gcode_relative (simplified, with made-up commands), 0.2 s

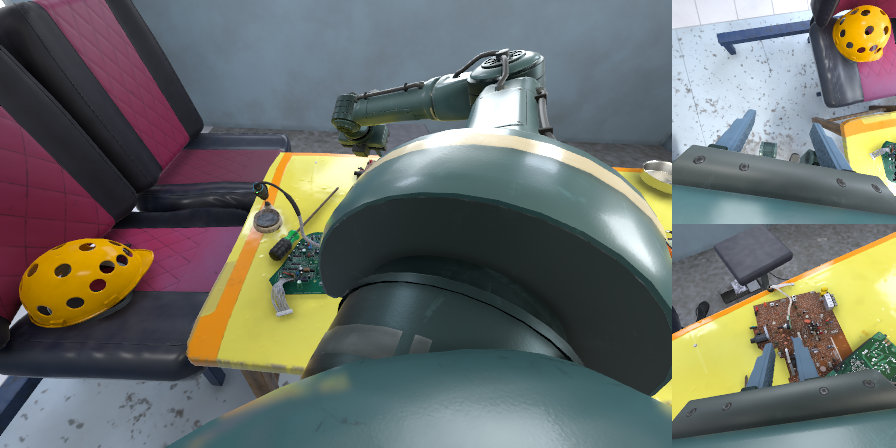R 315 -756 742, -6 -66 -75, -99 -6 14, 26. L 419 143 920, 35 0 -94, -1 -100 0, 76. Base. Head -62 44. Camera 68 -73 1166, 34 -64 -69, -88 -47 0

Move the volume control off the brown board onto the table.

T1 G91 G1 X-8.8 Y-36.1 Z-22.0 A-1.7 B1.6 C-2.2 S26.4
